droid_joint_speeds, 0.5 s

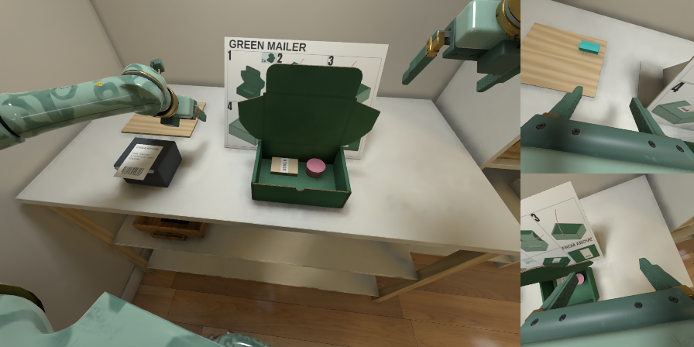R joints 127 36 -97 94 114 -92 -101, 620 -160 292, 50 6 -87, 13 -99 0, 110. L joints 81 69 -77 109 66 -75 -97, 600 395 101, 64 15 -75, 22 -97 0, 85. Torso joints 244. Base. Camera 179 25 473, 60 21 -77, 33 -94 0

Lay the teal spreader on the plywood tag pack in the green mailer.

[0.00, 0.00, 0.00, 0.00, 0.00, 0.00, 0.00, 0.00, 0.09, -0.38, -0.03, -1.20, 0.30, 0.51, -1.01, 0.23, 0.001, 0.000, 0.000, 0.000]
